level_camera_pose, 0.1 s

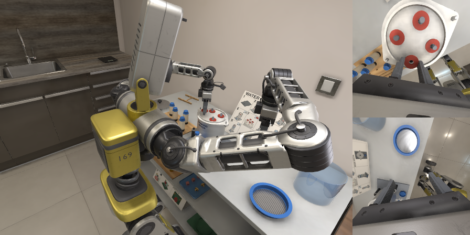R 330 415 582, 0 100 0, -44 0 -90, 88. L 175 527 951, 0 100 0, -12 0 -99, 34. Base. Camera 767, 1 53 85, 100 -3 0
R582604395500600500456500410088 L544632488500600500488500401034 B500500500

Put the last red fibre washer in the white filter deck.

L544633488500600500488500401000
